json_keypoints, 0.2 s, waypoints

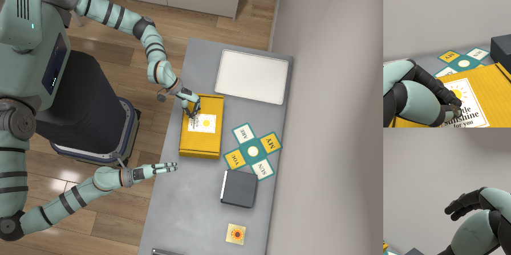R 565 -256 190, 70 40 -59, 62 8 78, 70, tips 13 -2 105, 17 81 105, 4 81 105. L 604 -47 135, 16 -55 -82, -96 -28 0, 0, tips 12 -34 104, 18 -42 105, 4 -41 105. Base. Camera 684 -408 1280, -6 27 -96, 98 21 0
{"right": {"points": [480.4, -304.1, 261.0, 536.6, -259.9, 154.6, 592.4, -253.1, 225.2], "thumb": [12.6, -2.3, 104.7], "index": [17.5, 80.6, 105.0], "middle": [3.7, 80.6, 105.0]}, "left": {"points": [584.5, 19.2, 233.3, 594.1, -49.9, 135.1, 613.3, -44.3, 135.1], "thumb": [12.4, -33.8, 104.4], "index": [18.0, -41.8, 105.4], "middle": [3.7, -40.6, 105.0]}, "base": [0.0, 0.0, 0.000]}

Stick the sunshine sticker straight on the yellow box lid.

{"right": {"points": [480.9, -303.8, 260.6, 537.1, -259.7, 154.2, 592.9, -252.9, 224.7], "thumb": [12.8, -1.5, 104.7], "index": [17.4, 80.8, 105.0], "middle": [3.7, 80.8, 105.0]}, "left": {"points": [577.0, 41.0, 244.7, 586.3, -28.1, 146.5, 605.5, -22.5, 146.4], "thumb": [12.7, -37.3, 103.3], "index": [17.8, -38.7, 104.2], "middle": [3.7, -40.3, 104.9]}}
